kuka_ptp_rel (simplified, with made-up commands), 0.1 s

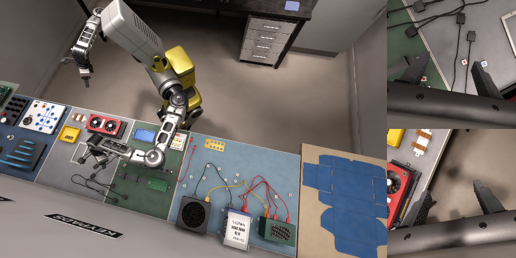R joints 114 63 -99 120 82 -84 63, 455 -262 1054, 44 -5 -90, -11 -99 0, 71. L joints 94 45 -91 94 70 -78 61, 567 227 985, 44 7 -90, 16 -99 0, 71. Torso joints 395. Base. Camera 166 648 1935, -13 -32 -94, -87 49 -5

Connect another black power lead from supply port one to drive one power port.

R: PTP_REL {A1 0.29, A2 1.09, A3 0.04, A4 -0.67, A5 0.16, A6 -0.29, A7 -1.08}
R: GRIP(63.0)
L: PTP_REL {A1 -0.64, A2 -2.54, A3 -0.70, A4 -5.54, A5 0.07, A6 1.52, A7 -1.25}
L: GRIP(62.9)
SET_torso({t1 -2.2})
